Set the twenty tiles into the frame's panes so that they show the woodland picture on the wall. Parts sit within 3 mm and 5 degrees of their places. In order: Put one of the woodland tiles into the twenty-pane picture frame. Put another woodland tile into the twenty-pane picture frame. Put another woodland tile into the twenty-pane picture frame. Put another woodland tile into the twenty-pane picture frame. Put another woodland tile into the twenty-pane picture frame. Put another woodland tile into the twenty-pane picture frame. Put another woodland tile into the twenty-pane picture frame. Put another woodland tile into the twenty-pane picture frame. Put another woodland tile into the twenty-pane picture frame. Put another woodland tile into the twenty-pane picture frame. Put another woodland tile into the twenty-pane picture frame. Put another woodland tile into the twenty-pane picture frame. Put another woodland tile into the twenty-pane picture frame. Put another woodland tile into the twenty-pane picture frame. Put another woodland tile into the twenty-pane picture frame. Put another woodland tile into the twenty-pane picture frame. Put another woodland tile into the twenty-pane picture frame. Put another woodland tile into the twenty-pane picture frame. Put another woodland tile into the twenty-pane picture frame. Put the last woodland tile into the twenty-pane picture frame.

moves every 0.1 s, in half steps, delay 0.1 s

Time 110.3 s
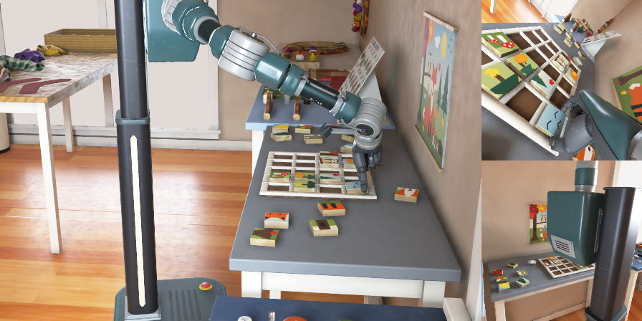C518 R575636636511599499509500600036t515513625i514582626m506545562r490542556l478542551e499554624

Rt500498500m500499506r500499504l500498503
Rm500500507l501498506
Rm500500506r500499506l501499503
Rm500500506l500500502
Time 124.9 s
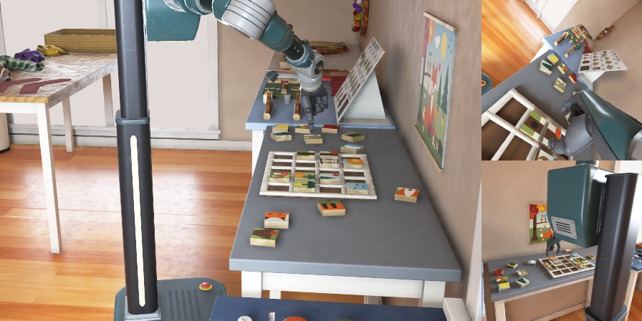C518 R550613706515599498512500599037t515510625i515583626m506544574r490540566l479539559e502526624

R496456503e498454499
R496456503e500454500
R496464503e503456502
R499476502e503468502
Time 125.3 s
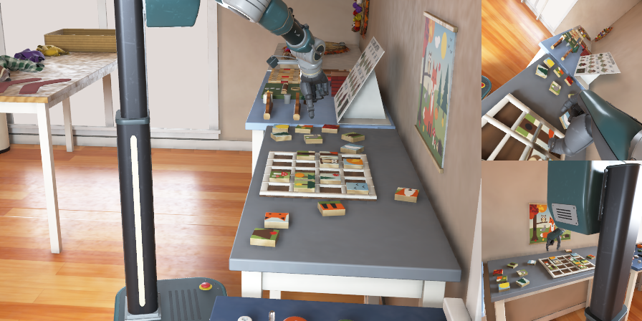C518 R550604706515599498512500599037t515510625i515583626m506544574r490540566l479539559e502517624

hold
hold
R496498503
hold
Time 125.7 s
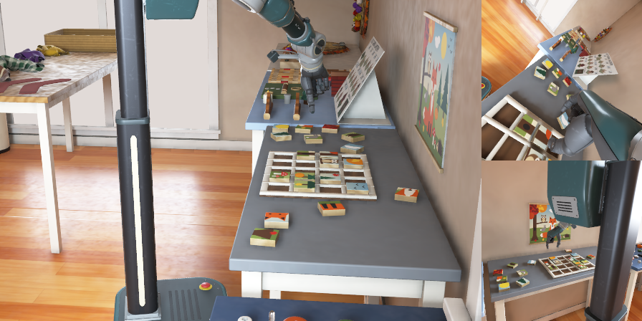C518 R550603706515599498512500599037t515510625i515583626m506544574r490540566l479539559e503515624

hold
R492508518500496500500t500498500i500503500
R487520539499492502500
R481538572500486504500
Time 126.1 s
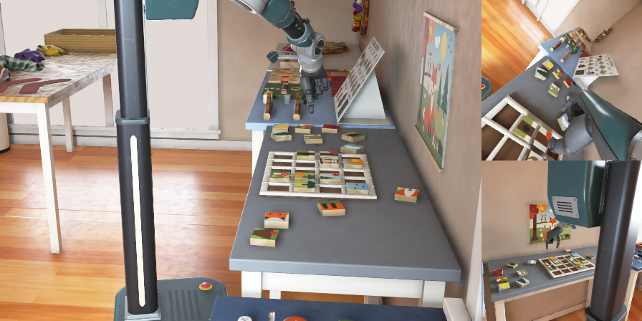C518 R549605709515599498509500600040t515509625i515585626m506544574r490540566l479539559e506516626

R475552598501482507500
R469560618500478509500
R465560625500476509500e580552599
R463556628500474509500e574548610
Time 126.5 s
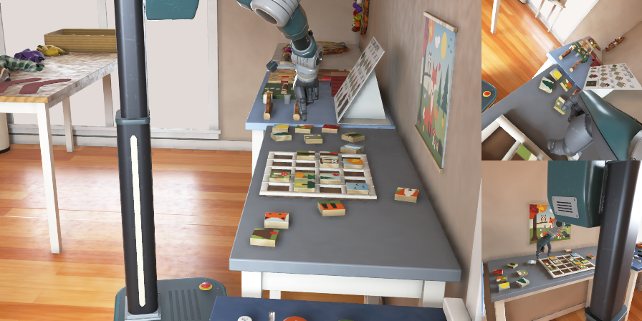C518 R544617733508600500494500600040t515509625i515585626m506544574r490540566l479539559e523526643

R464552626499474506500e561550617
R465550620499476506500e546552615
R468550610499478506500
R475538587499484506500
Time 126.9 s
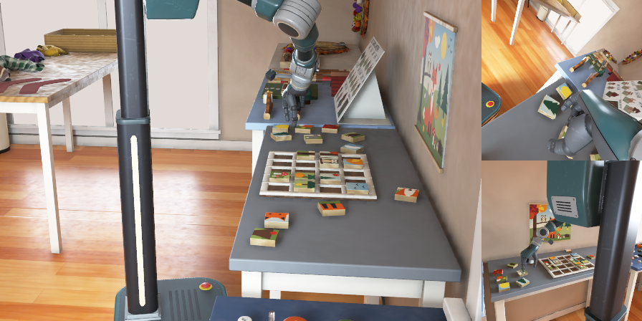C518 R538629758503600500476501597040t515509625i515585626m506544574r490540566l479539559e534537668

R482526561500488504500
R490512531
R494504510
hold
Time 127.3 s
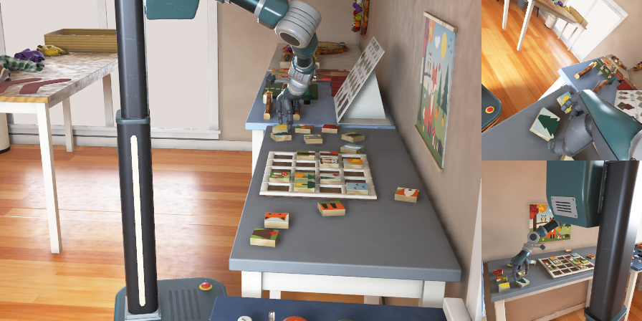C518 R536632766500600500471500596040t515509625i515586626m506544574r490540566l479539559e534542676

hold
hold
R501522503500498500500
R502542501t500502500i500498500
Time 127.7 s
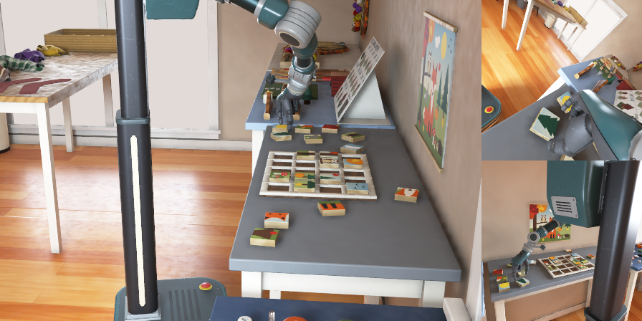C518 R536634766500600500470500595040t515509625i515586626m506544574r490540566l479539559e534543677

R500542500t500504500i500496500
R499528502i500496500
R497514501t500504500i500496500
Rt500503500i500495500
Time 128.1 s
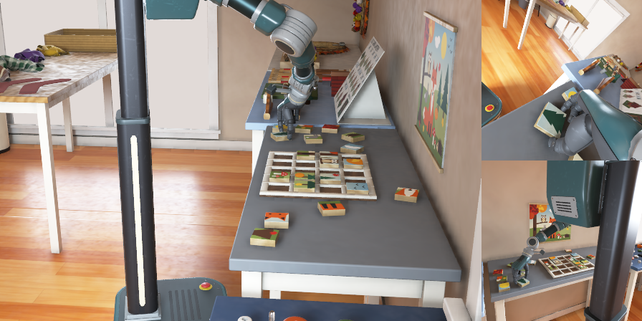C518 R536641766500600500470500595034t515513625i515581626m506544574r490540566l479539559e532548678

R497500501t500503500i500495500
Rt500499500i500499500
Rt500504500i500496500m500500499r500500499
Rt500508499i501492499m500500497r500500497l500500498
R499496502t500510499i501490499l501500497e505494503
R499480502t500511499i501489499m500500497r500500497
R497460501t501512499m500500497r500500497l501501497
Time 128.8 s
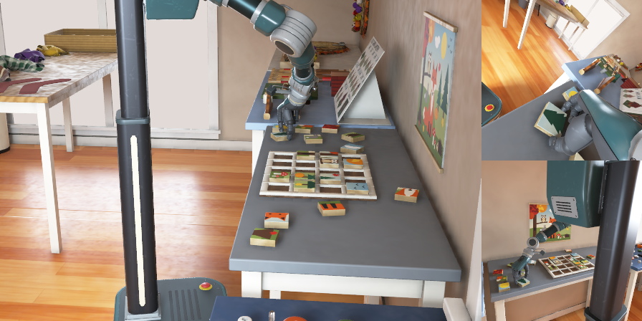C518 R536639766500600500470500595032t515514625i515578625m506544571r490540563l479539557e533547678

R498446492500506500500m500500497
R501442482500514500500m500500497r500500497l500500498
R503454465499528497500m500500497r500500497l500500498
R504470452499540497500
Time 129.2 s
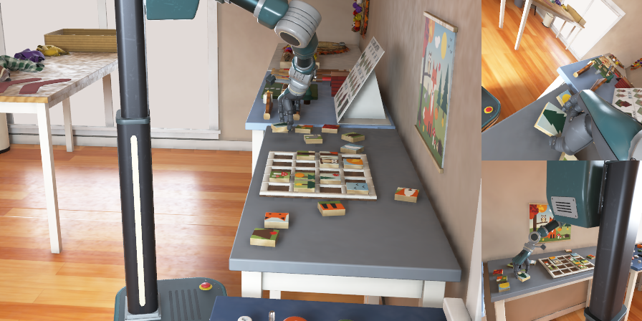C518 R537628762501600500480500598031t515514625i515579626m506544567r491540560l479540554e535538671

R502482439500550500500m500500497r499501497l500501498
R505490429500558500500
R508498420501568498500
R510500412499576497500m500501498r500501499l500501499
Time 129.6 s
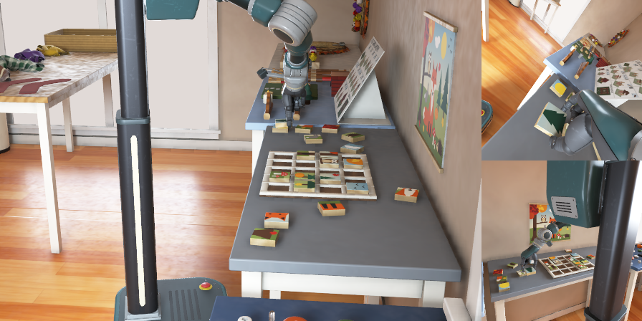C518 R538626749502600500515500599031t515514625i515579626m506544565r490541557l479541552e522542651

R513500402497582496500
R516500397497586496500
R517502392497590496500r500502499l500501499e413512442
R516502390497592498500e430504457
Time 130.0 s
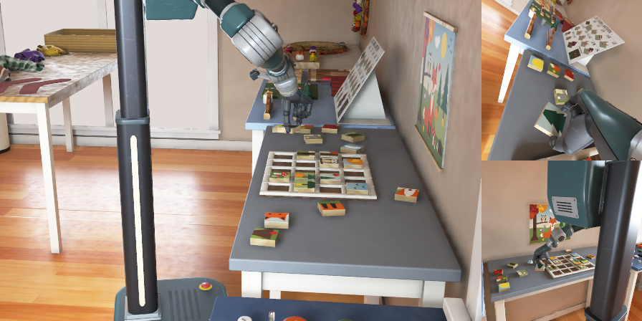C518 R541626727503600497569500572032t515514625i515579626m506545563r490541557l478542552e501549636

R517502388495594497500e445500467
R515502387494594499500e458500477
R515502387496594500500e470496483
R515502387496594500500
